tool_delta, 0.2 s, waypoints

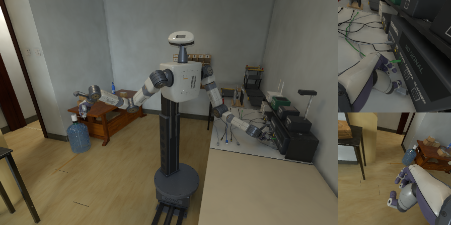R -604 477 1068, -24 94 -23, -69 0 73, 11, tips 17 28 106, 17 66 108, 7 43 74, -10 40 66, -21 39 59. L 747 679 1061, 73 64 -23, -29 -2 -96, 13, tips 15 -27 124, 15 -66 125, 6 -43 74, -10 -40 66, -22 -39 60. Base. Camera 719, 0 39 92, 100 1 0

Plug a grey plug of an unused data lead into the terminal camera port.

R500500500500500500501t500500500i500500500m500500500r500500500l500500500 L501507493489494512502t500502500i500498500m500500500r500500500l500500500 B500500500
